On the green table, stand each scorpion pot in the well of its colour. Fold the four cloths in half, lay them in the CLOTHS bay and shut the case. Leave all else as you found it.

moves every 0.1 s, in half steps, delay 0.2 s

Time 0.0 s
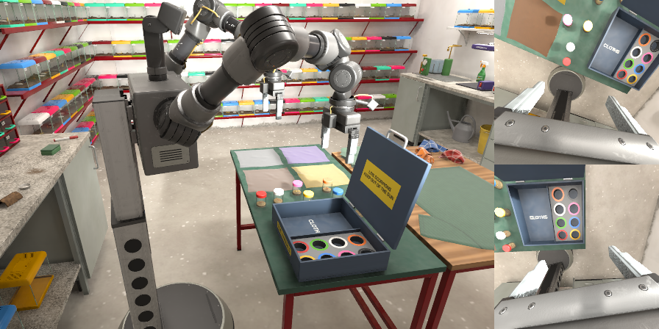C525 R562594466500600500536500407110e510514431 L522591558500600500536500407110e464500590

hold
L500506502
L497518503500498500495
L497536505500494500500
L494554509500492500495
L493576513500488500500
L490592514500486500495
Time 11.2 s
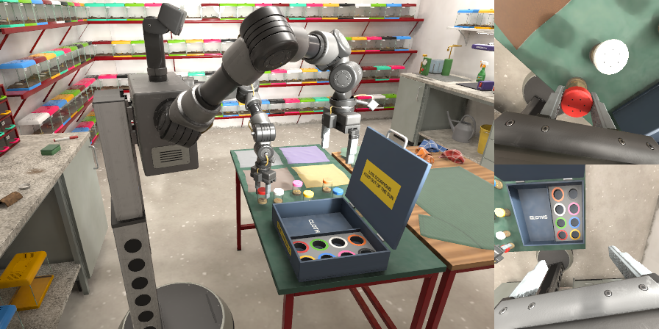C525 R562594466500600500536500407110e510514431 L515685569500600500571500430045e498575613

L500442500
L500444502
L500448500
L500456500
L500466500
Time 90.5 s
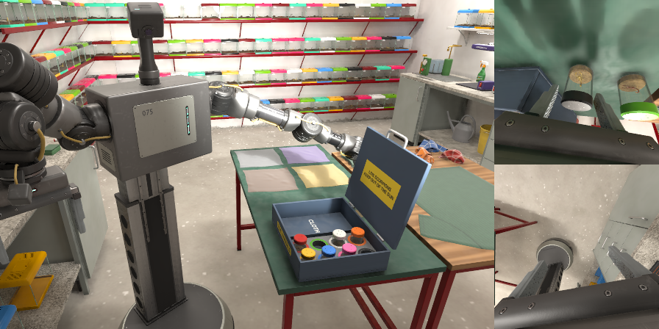C525 R411594365500600500427500431110e359514400 L618691548488581443598500480064e559608571

hold
L500500500500500500460
L500500500500500500460
L498500500500500500460
L498498500500500500460
L500498500500500500490
L500500500500500500490
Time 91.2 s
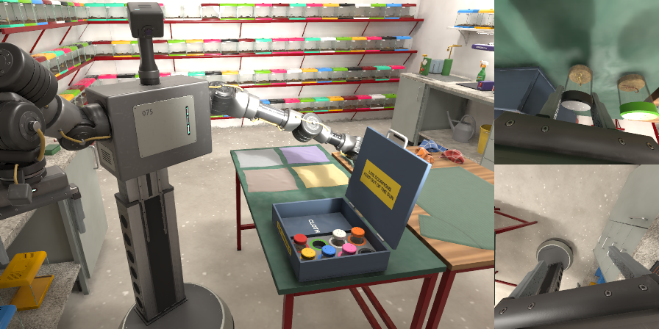C525 R411594365500600500427500431110e359514400 L618691548488581443598500480045e559608571

L500500500500500500490
hold
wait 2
L500490500
L500482500
L499470504
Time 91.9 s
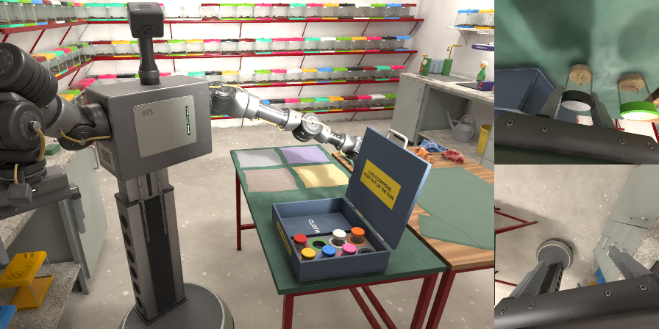C525 R411594365500600500427500431110e359514400 L618691548488581443598500480045e559607571

L497464512
L497458528500498500500
L496460540500494502500
L498460549498492500500
L498460551498492500500
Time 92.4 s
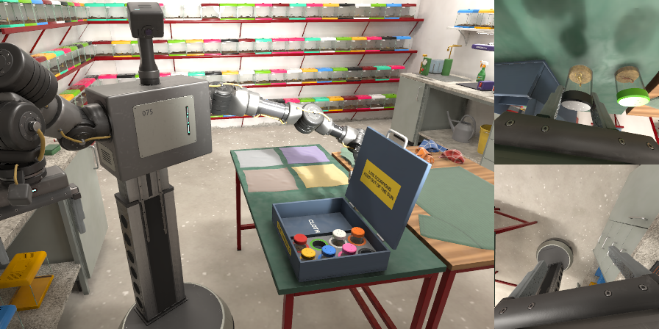C525 R411594365500600500427500431110e359514400 L618683551489581443598500481045e561597580

L496460552500492500500
L494462550500492502500
L488460551500486502500
L478460550500480500500
L464462547500472500500
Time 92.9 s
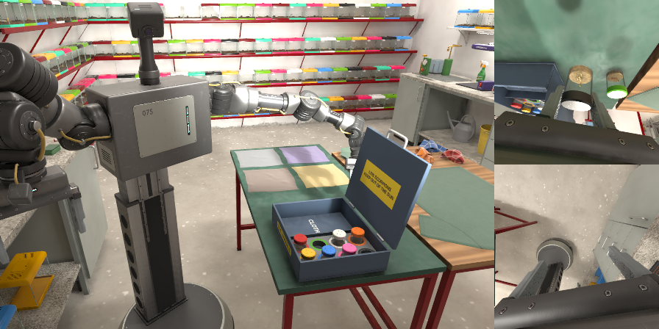C525 R411594365500600500427500431110e359514400 L617673564493581441599500489045e558588595

L455466541500468500500
L452472528500464500500
L451478515498464500500
L452484503498464500500
L455488497498464500500
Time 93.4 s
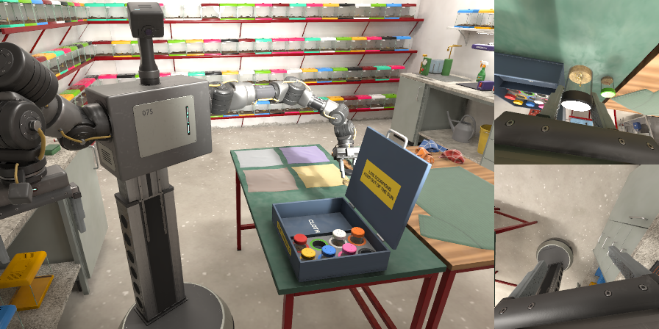C525 R411593365500600500427500431110e359514400 L608665574509581442599500515045e542577623

L459490490500462500500
L463492485500462502500
L466494479500464502500
L469496476498464500500
L470498470500464500500
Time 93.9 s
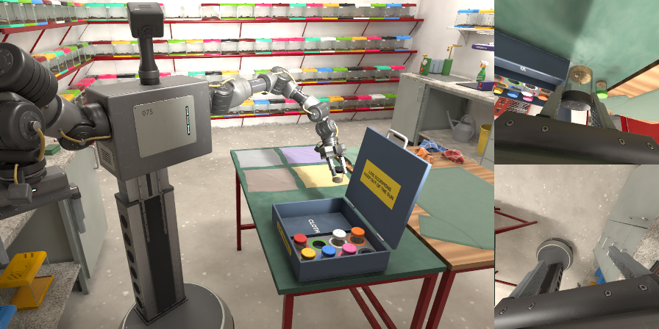C525 R411594365500600500427500431110e359514400 L598662572527581448589500546045e531571633

L474498465500464500500
L476500463500464500500
L476500461500464500500
L478500456500462500500
L482500448500462500500
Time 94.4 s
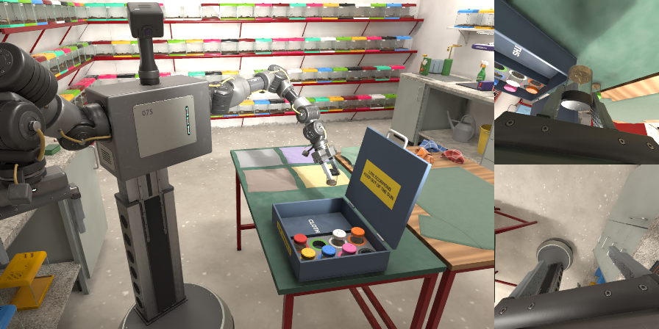C525 R411594365500600500427500431110e359514400 L591662564542581459570500571045e530571634

L486500439500464500500
L490500430500464500500
L499500419500466500500
L507500413502468500500
L512500408502472500500e583534378
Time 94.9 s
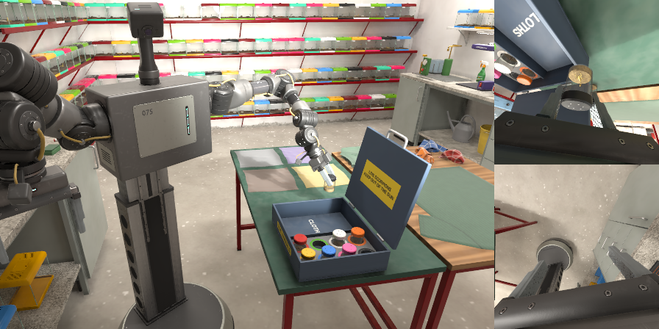C525 R411594365500600500427500431110e359514400 L587662549553581474544501590045e543577622

L514498407502474500500
L517498405500474500500
L514500407502474500500
L516502407502474500500e547504347
L518500408502476500500e537482348
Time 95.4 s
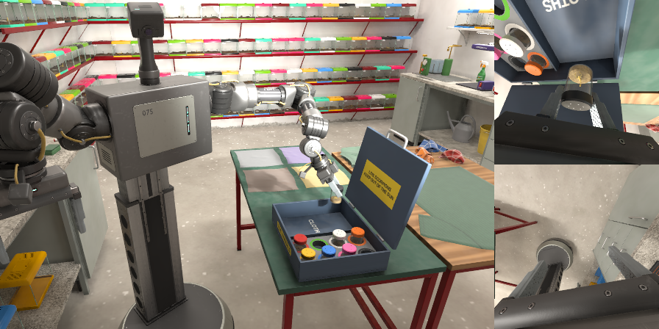C525 R411594365500600500427500431110e359514400 L590662526557581486522501598045e560584590

L522500409502478500500e524466351
L524500409502480500500e513462359
L526500410500482500500e499466368
L530500411500484500500e493482383
L532502411500486500500e487500394
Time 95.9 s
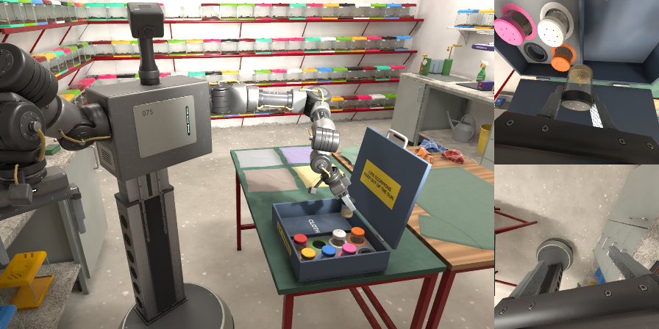C525 R411594365500600500427500431110e359514400 L595662503559581498503500600045e565578555

L529506412500486500500e480510396
L528512418500488500500
L526522428498490500500
L518538451498492500500
L512550476
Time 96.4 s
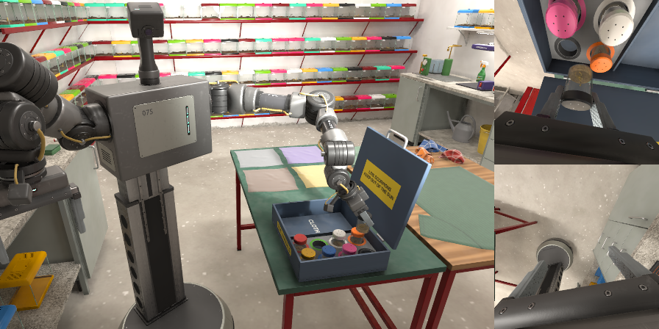C525 R411594365500600500427500431110e359514400 L603664482558581505491500600045e561580530

L508556494
L506552501
L502540500
L500528500
hold
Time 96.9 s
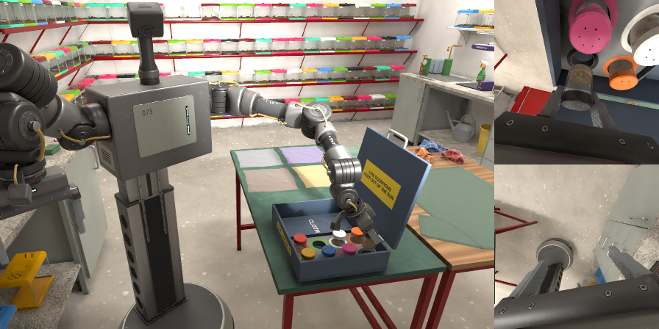C525 R411594365500600500427500431110e359514400 L606676477558581507488501599045e558588524

L500504502
hold
hold
L500500500
L500502500
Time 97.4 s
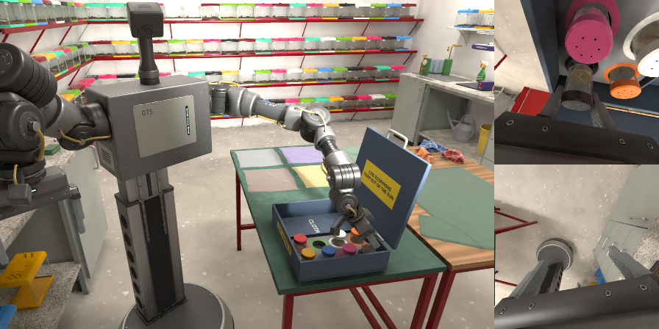C525 R411594365500600500427500431110e359514400 L606679477558581506488501599045e557590524

L500506500502500500500
L500510500
L500512500
L500512500500498498500
L500512500
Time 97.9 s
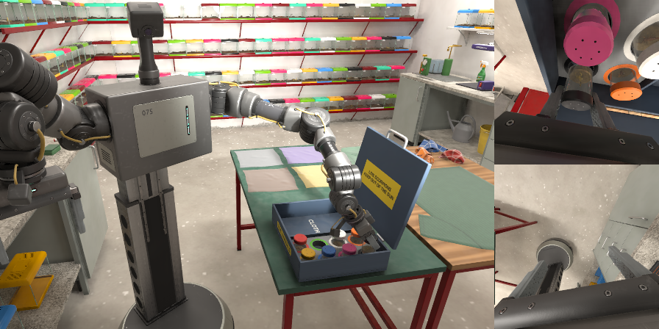C525 R411594365500600500427500431110e359514400 L606680477558581507488500599045e557591523

L500512500
L500512500
L500512500
L500512500
L500512500
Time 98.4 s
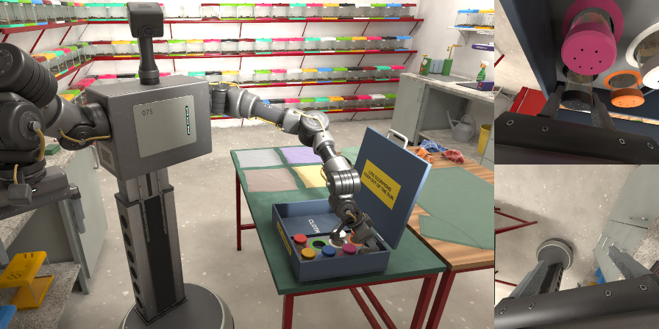C525 R411594365500600500427500431110e359514400 L606684477559581508487500599045e556593522

L500512500
L500512500
L500510500
L498510500
L500510500
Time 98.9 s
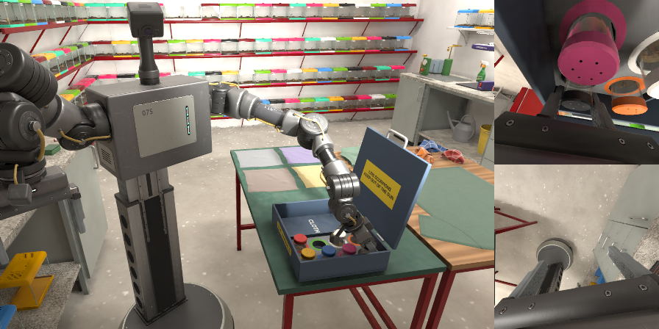C525 R411594365500600500427500431110e359514400 L606687477559581508487500599045e555595521

L500508502
L500500500
hold
L500500500
hold
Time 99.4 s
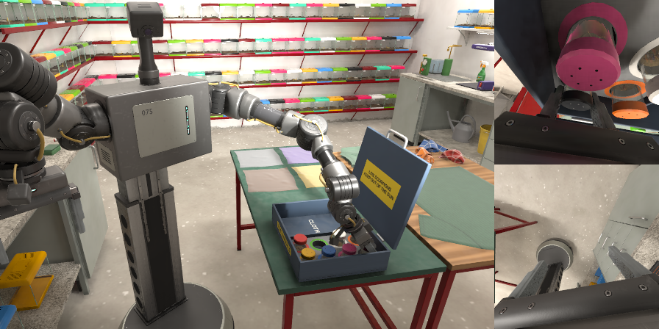C525 R411594365500600500427500431110e359514400 L606688477559581508487500599045e555596521

hold
hold
L500500502500500500510
L500500502500500500509
hold
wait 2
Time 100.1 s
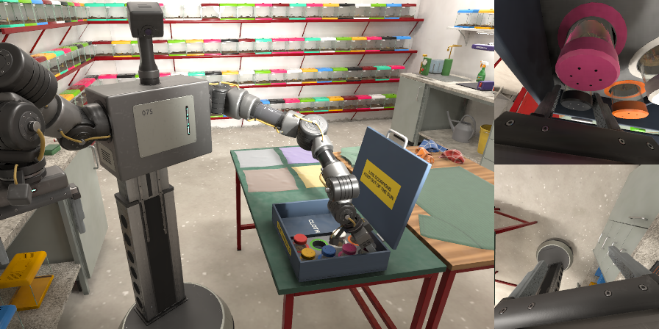C525 R411594365500600500427500431110e359514400 L606688477559581508487500599054e555596521

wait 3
L498488500
L498476500
L496456499
L496442501
L492428506500502500500
L488426516500504500500
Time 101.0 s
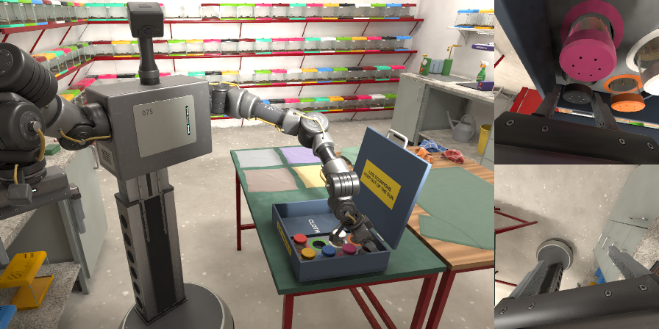C525 R411594365500600500427500431110e359514400 L605682477559581507487500599054e557591523

L481434543501508502500
L475450568501512502503
L472466590500516500500
L468476597500518500500
L467482601500518502500e516474619
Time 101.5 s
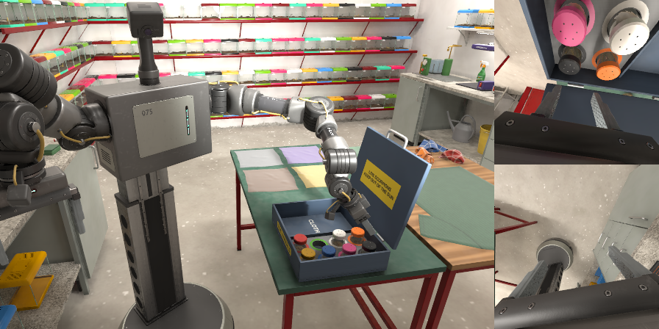C525 R411594365500600500427500431110e359514400 L601666486559581504494500600057e563581540

L469480602501520502503
L471480602501522502500
L475480603500524500500
L481480604500526500500
L483482605500528500500
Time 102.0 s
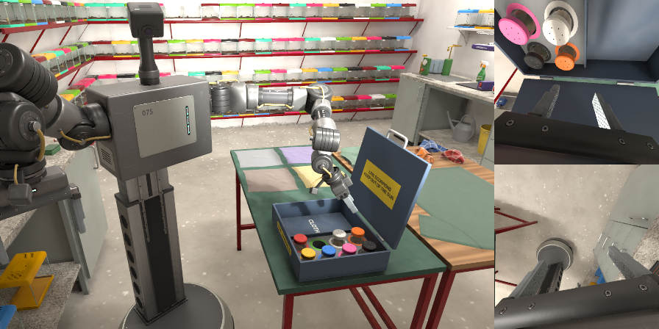C525 R411594365500600500427500431110e359514400 L593660511558581493512500599060e565576573

L485480603500530500500
L488480602498530500503
L490478600498532500500
L490478602500532500500
L490478600500532500500
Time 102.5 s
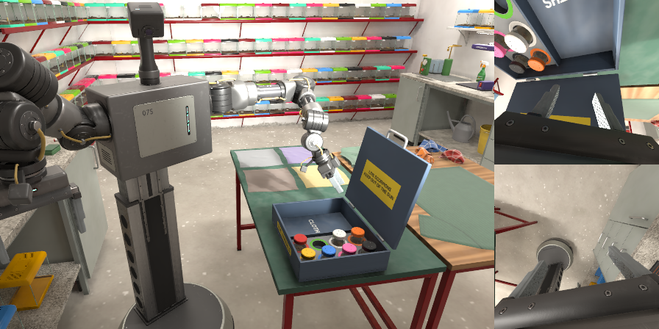C525 R411594365500600500427500431110e359514400 L590655537555581479536500593060e548577614

L494480599498534500500e384510612
L506482594498534500500e397514586
L521482585499536498500
L536484571499536498500
L549486559498536500500
